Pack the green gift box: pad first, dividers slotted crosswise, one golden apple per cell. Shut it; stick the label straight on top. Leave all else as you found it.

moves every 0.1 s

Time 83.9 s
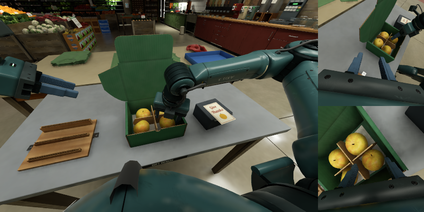C543 R509588325494597525597511480071e587528321 L438550322559567545561500421044e367536235 E487543

R501469498e502483495
R501477499e501487496
R500486499e501493498
R500494500e500496499
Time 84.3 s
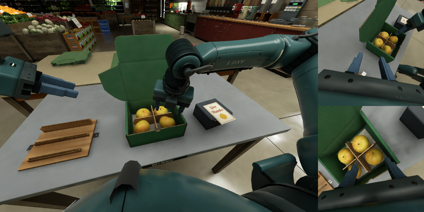C543 R509576325494597525597511479071e588522319 L438550322559567545561500421044e367536235 E487543

R500498500
hold
hold
B496498500
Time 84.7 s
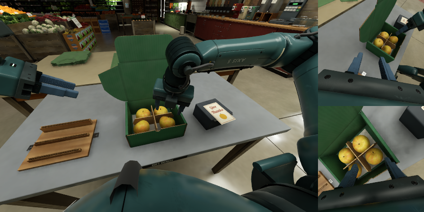C543 R509576325494597525597511479071e588522319 L438550322559567545561500421044e367536235 E487543

B486493500
B472486500
B460480500
B453476500
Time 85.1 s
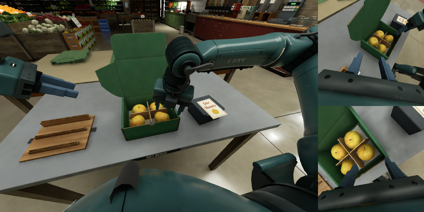C543 R510576325494597525597511479071e588522319 L438550322559567545561500421044e367536235 E487543

B452475499
B456477499
B465482500
B477489500
